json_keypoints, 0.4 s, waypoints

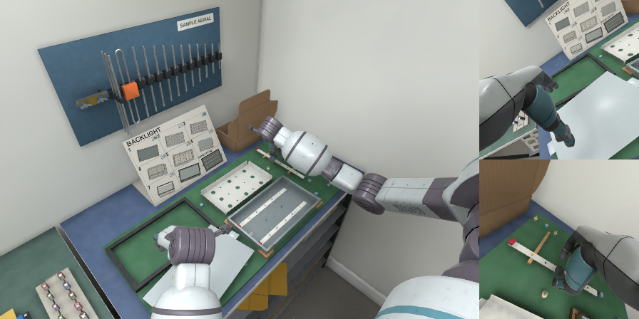R 755 -428 898, 0 1 -100, 2 -100 -1, 7, tips 24 39 133, 26 78 135, 9 54 92. L 592 241 1011, 0 0 -100, -100 0 0, 119, tips 21 14 152, 30 -130 154, 6 -130 154. Base. Camera 162 448 1783, 52 -54 -65, -71 -70 1
{"right": {"points": [755.7, -429.1, 1018.2, 754.8, -414.0, 898.4, 755.5, -441.1, 898.1], "thumb": [23.9, 38.7, 133.2], "index": [26.1, 78.0, 135.4], "middle": [8.8, 54.4, 92.4]}, "left": {"points": [592.0, 241.9, 1130.6, 522.8, 241.5, 1010.5, 661.8, 241.1, 1010.7], "thumb": [21.5, 13.6, 151.9], "index": [29.9, -129.7, 153.6], "middle": [5.8, -130.2, 154.5]}, "base": [0.0, 0.0, 0.000]}

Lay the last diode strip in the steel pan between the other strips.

{"right": {"points": [758.5, -430.1, 1015.4, 758.1, -416.2, 895.5, 758.1, -443.2, 895.4], "thumb": [23.8, 38.8, 133.2], "index": [25.9, 77.8, 135.3], "middle": [8.8, 54.9, 92.3]}, "left": {"points": [591.7, 241.8, 1130.7, 522.4, 241.4, 1010.5, 661.4, 240.9, 1010.8], "thumb": [21.4, 13.5, 151.9], "index": [29.9, -129.6, 153.6], "middle": [5.8, -130.1, 154.5]}, "base": [0.0, -0.1, 0.000]}
